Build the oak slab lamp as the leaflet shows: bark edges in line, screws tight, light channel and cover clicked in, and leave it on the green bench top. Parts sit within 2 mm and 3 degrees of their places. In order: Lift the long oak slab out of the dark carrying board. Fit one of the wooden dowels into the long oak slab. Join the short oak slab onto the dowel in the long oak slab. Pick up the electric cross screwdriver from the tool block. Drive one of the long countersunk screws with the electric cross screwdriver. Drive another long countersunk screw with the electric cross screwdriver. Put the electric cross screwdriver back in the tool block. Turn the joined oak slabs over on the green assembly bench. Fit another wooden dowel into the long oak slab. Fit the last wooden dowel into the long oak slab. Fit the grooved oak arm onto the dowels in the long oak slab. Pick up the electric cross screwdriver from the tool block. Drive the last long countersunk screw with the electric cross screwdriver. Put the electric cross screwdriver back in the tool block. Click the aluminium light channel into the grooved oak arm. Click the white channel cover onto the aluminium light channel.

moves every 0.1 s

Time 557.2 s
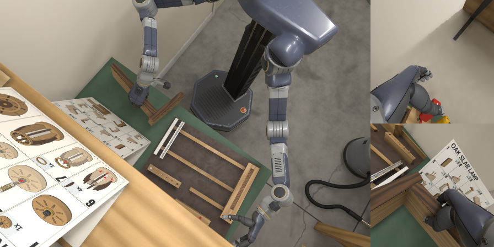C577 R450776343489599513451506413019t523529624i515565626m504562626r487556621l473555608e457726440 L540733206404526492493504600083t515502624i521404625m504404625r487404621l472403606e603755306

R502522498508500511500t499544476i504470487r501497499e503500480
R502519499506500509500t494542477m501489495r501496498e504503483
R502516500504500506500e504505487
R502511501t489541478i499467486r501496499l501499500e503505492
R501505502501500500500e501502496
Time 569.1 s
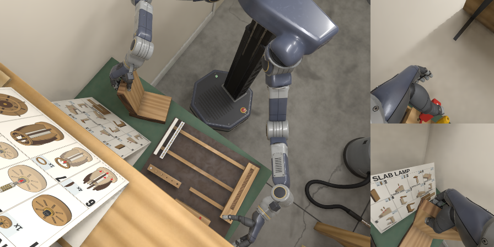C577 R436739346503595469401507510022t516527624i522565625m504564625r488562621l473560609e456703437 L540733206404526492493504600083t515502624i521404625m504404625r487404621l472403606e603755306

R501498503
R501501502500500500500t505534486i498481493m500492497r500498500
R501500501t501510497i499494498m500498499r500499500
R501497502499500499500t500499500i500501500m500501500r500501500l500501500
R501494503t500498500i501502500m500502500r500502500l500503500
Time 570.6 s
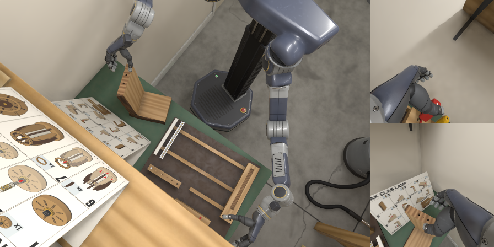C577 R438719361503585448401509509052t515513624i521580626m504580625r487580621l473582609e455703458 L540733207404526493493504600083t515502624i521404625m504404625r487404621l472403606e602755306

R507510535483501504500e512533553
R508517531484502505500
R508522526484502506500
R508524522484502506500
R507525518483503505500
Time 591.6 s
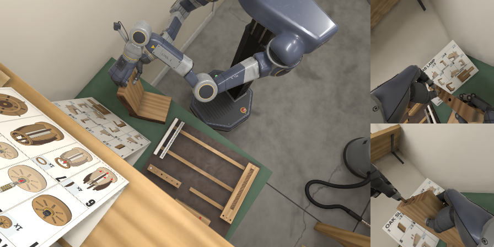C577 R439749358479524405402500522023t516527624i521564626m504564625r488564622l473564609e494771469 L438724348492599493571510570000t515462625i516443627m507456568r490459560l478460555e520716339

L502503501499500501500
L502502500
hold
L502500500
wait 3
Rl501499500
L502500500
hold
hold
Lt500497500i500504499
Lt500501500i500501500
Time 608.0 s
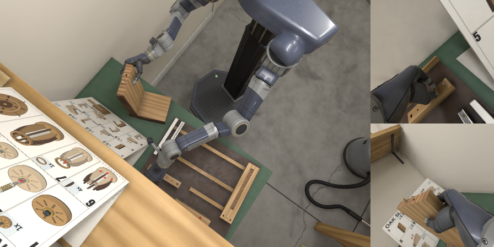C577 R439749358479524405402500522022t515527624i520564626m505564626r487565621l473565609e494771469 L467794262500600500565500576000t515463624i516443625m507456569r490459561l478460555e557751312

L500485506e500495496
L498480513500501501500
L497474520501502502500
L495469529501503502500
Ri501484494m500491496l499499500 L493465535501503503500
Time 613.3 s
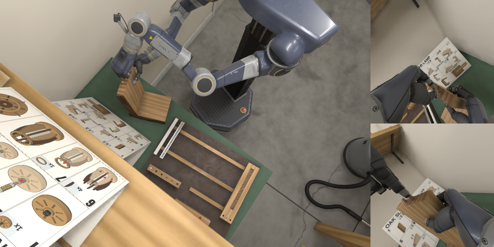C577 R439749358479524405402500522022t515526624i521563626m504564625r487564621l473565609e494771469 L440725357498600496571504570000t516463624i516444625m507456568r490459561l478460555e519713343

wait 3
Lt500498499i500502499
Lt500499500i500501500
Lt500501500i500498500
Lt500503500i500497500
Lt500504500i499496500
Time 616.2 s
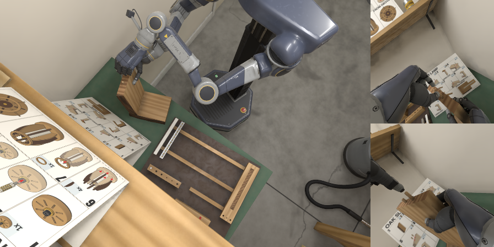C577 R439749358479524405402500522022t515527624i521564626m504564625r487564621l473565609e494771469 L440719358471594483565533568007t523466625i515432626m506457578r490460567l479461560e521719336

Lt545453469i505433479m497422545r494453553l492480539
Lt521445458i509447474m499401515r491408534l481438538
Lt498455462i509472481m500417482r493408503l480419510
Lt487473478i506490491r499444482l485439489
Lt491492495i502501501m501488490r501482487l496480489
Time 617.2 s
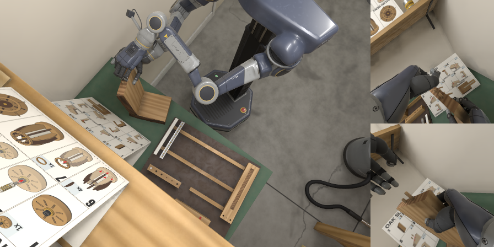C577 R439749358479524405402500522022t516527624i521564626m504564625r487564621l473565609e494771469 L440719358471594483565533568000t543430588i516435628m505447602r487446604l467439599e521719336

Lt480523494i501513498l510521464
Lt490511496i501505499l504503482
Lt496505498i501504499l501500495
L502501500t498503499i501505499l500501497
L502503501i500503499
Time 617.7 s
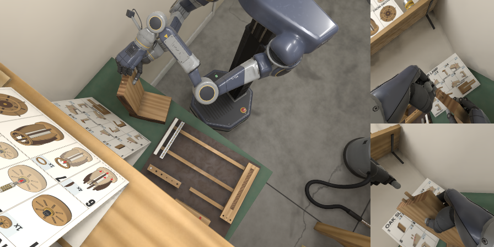C577 R439749358479524405402500522022t515527624i521564626m504564625r487564621l473565609e494771469 L440719358471594483565533568000t522455581i517450625m506457574r490460566l478461560e521719336

L503506502l500500499
L503508503
L503510502
L502510501
L502508500
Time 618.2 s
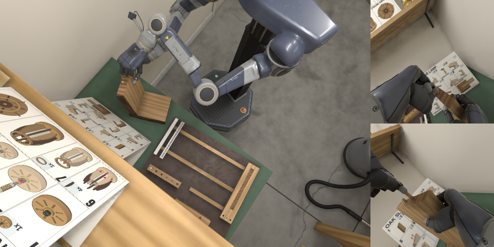C577 R439749359479524405402500522022t515527624i521564626m504564625r487564621l473565609e494771469 L441723359470594483565533568000t522456580i517454624m506457574r490460566l478461559e522722336

L502510499
L501513499i500498501
L501515499i500497501
L501517499
L500520498
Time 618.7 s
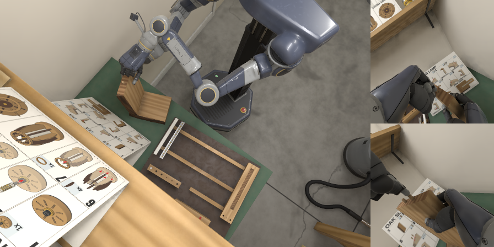C577 R439749359479524405402500522022t515527624i521564626m504564626r487565621l473565609e494771469 L441725359468593483565534568000t521456581i517452625m506457574r490460566l478461559e523724336

L500521498i499498501
L499521498
L499521497
L499521497i500501500
hold
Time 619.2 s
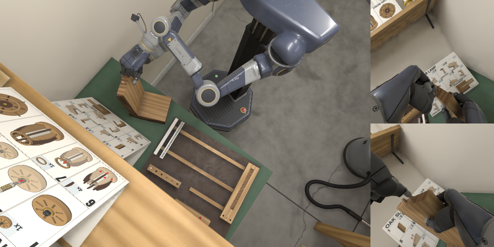C577 R439749359479524405402500522022t516527624i521564626m504565626r487565621l473565609e494771469 L441726359467593483564536568000t522456581i517450625m506457574r490460566l478461559e523725336

hold
Rt501515496i499491497m500495498r500498500 L500506498500500498500
Rt500501500i500500501m500499500r500500501 L501492499500500499500
Rt500499500i500502500m500502500r500502500l500502500 L501481500
Rt500498500i500503500m500504500r500503500l500504500 L503472501500500501500e496482501
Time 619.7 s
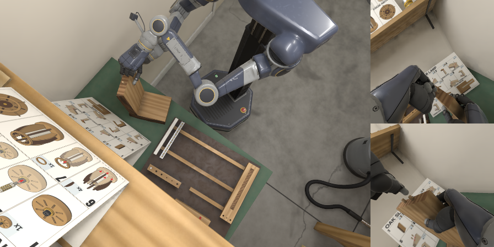C577 R439749359479524405402500522026t516524625i521565627m504565626r487565622l473565609e494771469 L441723359468593482565535568000t522456581i517452625m506457574r490460566l478461559e522723336

Rt500498499i500504499m500505500r500505499l500505500 L504467501e496478501
Rt500494499i500510499m500508500r500508500l500508500 L503466500
Rt500488500i500515500m500513500r500513500l500511500 L502469500
R502500501t500491500i500512500l500510500 L501474500
R503499504l500507500 L502481499
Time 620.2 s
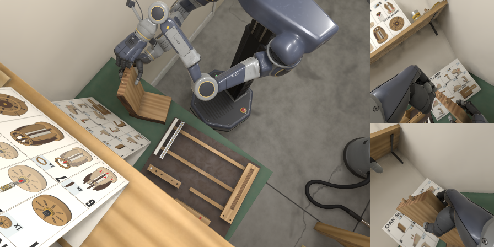C577 R439749359479524405402501522050t515514624i521579626m504579626r487579622l473578609e494771469 L441707359467593482565535568000t522456581i517452624m506457574r490460566l478461559e520712338

R504497508i500501499l500505500 L502488499
R505495516 L502493500
R507494523e508497519
R509492529e511495526
R509491534e514493530
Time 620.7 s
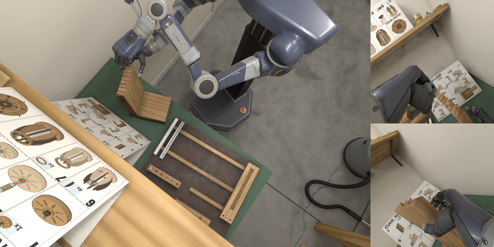C577 R441746369479524405402501522053t515513624i521580625m504581626r487580622l473583609e499770478 L441703359468593482565535568000t522456581i517452624m506457574r490460566l478461559e520710339

R509490535e516490532
R510490534e515486533
R509491530
R508494525
R506496518
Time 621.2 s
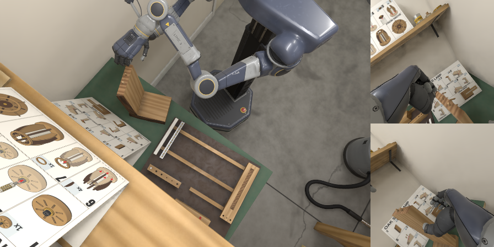C577 R445742386479524405402501522053t515513624i521580625m504581626r487580622l473583609e508764494 L441703359467593482565536568000t522456581i517452624m506457574r490460566l478461559e520710339

R504497512
R503498505
hold
hold
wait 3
R502499499
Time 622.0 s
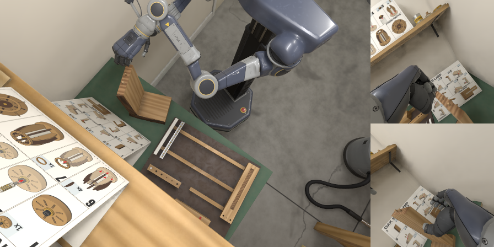C577 R446741389479524405402501522053t515513624i521580625m504581626r487580622l473583609e510762498 L441703359467593482565536568000t522456581i517452624m506457574r490460566l478461559e520710339

hold
hold
hold
B497502504
B489507515
B478513531
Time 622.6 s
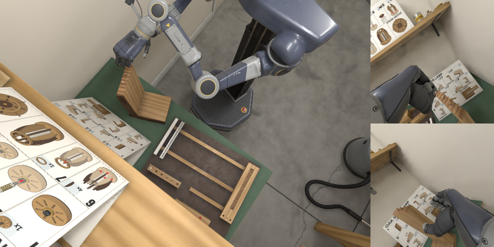C577 R448741387481524405402501520053t515513624i521580625m504581626r487580622l473583609e511762496 L443704357468593482563535569000t522456581i517452624m506457574r490460566l478461559e523710338

B467519546
B458523558
B452526566
B450527569
B451527568
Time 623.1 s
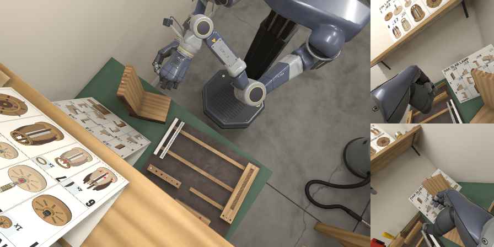C577 R481740366499524403400500501053t515513624i521580625m504581626r487580622l473583609e521762484 L482703336472593476549536580000t522456581i517452624m506457574r490460566l478461559e567710333

B455525563
B462521553
R499500500 B472516540
B483510524
B494503509
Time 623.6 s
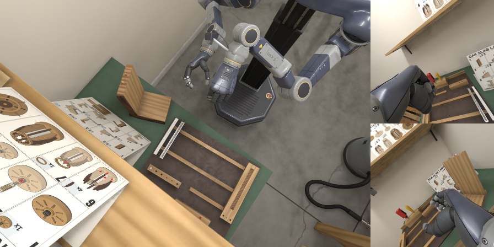C577 R517740352519524405402500481053t515513624i521580625m504581626r487580622l473583609e530762476 L525703323477593471532536588000t521456581i517452624m506457574r490460566l478461559e603710335

hold
hold
hold
hold
hold
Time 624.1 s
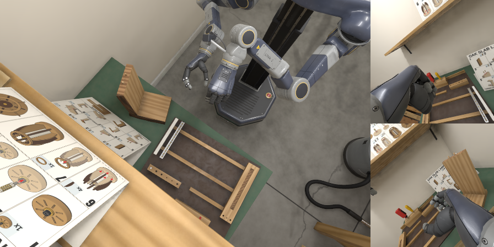C577 R515741352519524405402501481053t515513624i521580625m504581626r487580622l473583609e530762476 L523704322478593471532535588000t521456581i517452624m506457574r490460566l478461559e603710335

hold
hold
hold
hold
hold
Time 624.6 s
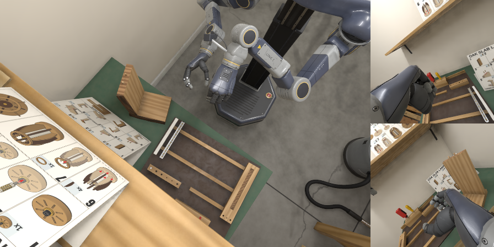C577 R515741352519524405402501481053t515513624i521580625m504581626r487580622l473583609e530762476 L523704322478593471532536588000t521456581i517452624m506457574r490460566l478461559e603710336

Lt499499508i499488503m499500506r500500502
Lt497511531i497469504m499494525r499500518l501502509
Lt495537543i500455502m498469545r498485543l500496532
Lt495554533i503458499m500445543r498454552l496468547
Lt497542514i504468496m502448526r498440536l495435533
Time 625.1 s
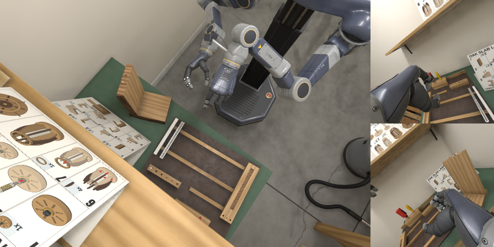C577 R516741352519524405402501481053t515513624i521580625m504581626r487580622l473583609e530762476 L523704322477593471532536588049t517486624i518412628m506432619r488447609l477457592e603710336

Lt499525500i503482496m499468507r499453513l496444513
Lt499510498m499484500r500475500l496468497
Lr500487498l499489495
Lr500493499l499494497
hold
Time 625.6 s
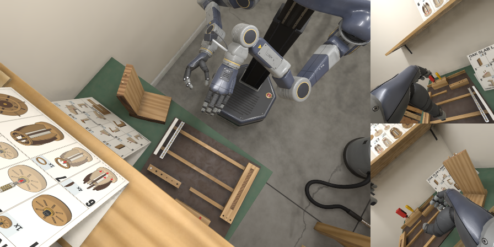C577 R516741352519524405402501481053t515513624i521580625m504581626r487580622l473583609e530762476 L523703323477593471532536588096t515512623i521395625m504394626r487394622l472399604e603710336

L502501499t500495501i500506501m500505499r500506500l500507503
L504505496499501502500t500489501i500512501m500512499r500512500
L507511491497502504500t500486501i500511500r500512500
L511519485496503506500t500487500i500507499m500512500r500511500l500507503
L514526480495504507500t500488500i500507499m500513500r500512500l500512502
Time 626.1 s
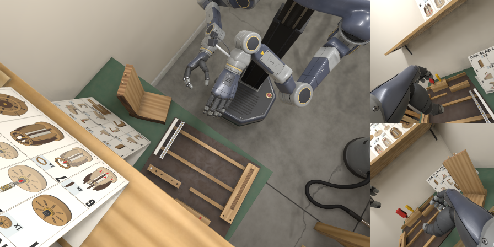C577 R516741352519524405402501481053t515513624i521580625m504581626r487580622l473583609e530762476 L525708319472590468532540586075t515498624i521408626m504406625r488407622l472407607e608717331

L518533475493504509500t500488500i500511500m500512500r500512500l500510502
L522538473492504510500t500489500i500511500m500512500r500512500e548545481
L525540475492504510500t500496500i500506500m500505500r500505500l500504500
L527539477492503509500t500497500i500505500m500505500r500504500l500504500
L529539479493501508500t500501500i500501500m499500500r500502500
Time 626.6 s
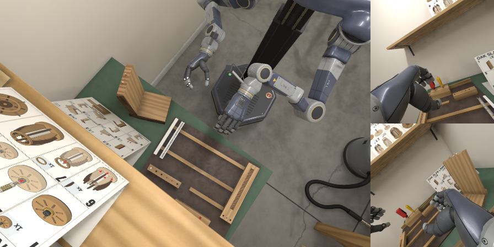C577 R516741352519524405402501480053t515513624i521580625m504581626r487580622l473583609e530762477 L536728305455579458530558576050t515486624i521420626m504421625r488421622l472419609e633741324

L531540481493500508500t501487498i500507499m500504499e552539508
L532540483493499507500t500498500i500502500m500501500
L533539485493498505500t501487498i500508499m500504500
L535538486493498504500t500504501i500498501m500500501
L536538487494497503500i500498500e543528530
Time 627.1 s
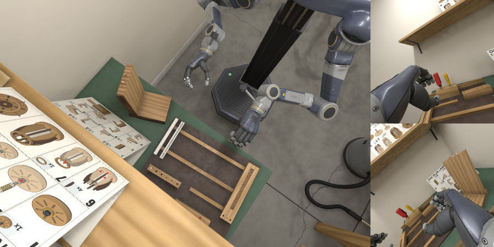C577 R516741352519524405402501480053t515513624i521580625m504581626r487580622l473583609e530762477 L553749295447567447521570568035t516476623i521427625m504425625r488423622l472420609e660761334

L536537488494496502500t499507501e539523532
L536537489493496501500m500499500e535521535
L536537489493497500500e533518536
L536537488492497499500e529512534
L536537486492497498500e526505527
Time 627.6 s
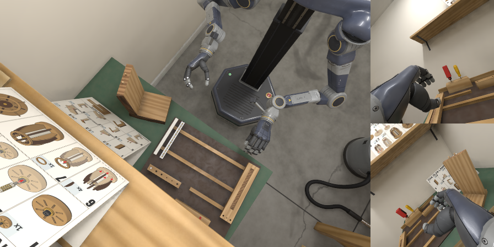C577 R516741352519524405402501480053t515513624i521580625m504581626r487580622l473583609e530762476 L572769288450558436516579559044t515483624i521423625m504423625r488423622l472420609e679772353

L534537486492498496500e524499517
L532537484491499495500e522494506
L528536483491500494500
L521535484493501495500
L514532485494501496500
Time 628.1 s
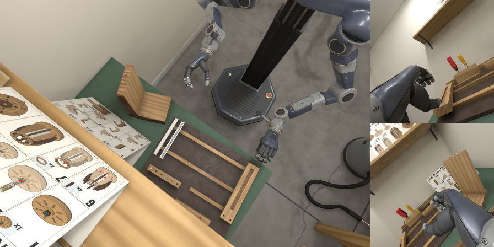C577 R516741352519524405402500481053t515513624i521580625m504581626r487580622l473583609e530762476 L588789280455551427523586546044t515483624i521423625m504423625r488423622l472420609e689769356

L507527488496501497500
L502521492
L500514496
L499508498
hold
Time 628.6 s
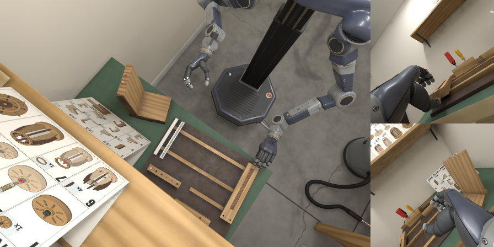C577 R516741352519524405402501481053t515513624i521580625m504581626r487580622l473583609e530762476 L589800275456550425525587543044t515483624i521423625m504423625r488423622l472420609e686768351

hold
hold
L499501498
L497504494
L495505491
L494505489
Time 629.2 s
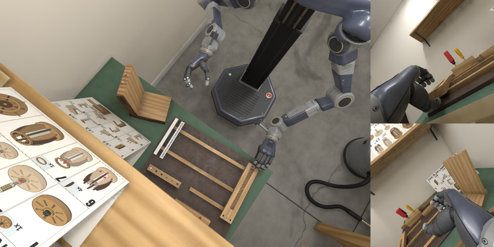C577 R516741352519524405402500481053t515513624i521580625m504581626r487580622l473583609e530762476 L588802273456550426525587543044t515483624i521423625m504423625r488423622l472420609e683768349

L494504489
L494503491
L495501492
L495500492
L496500492
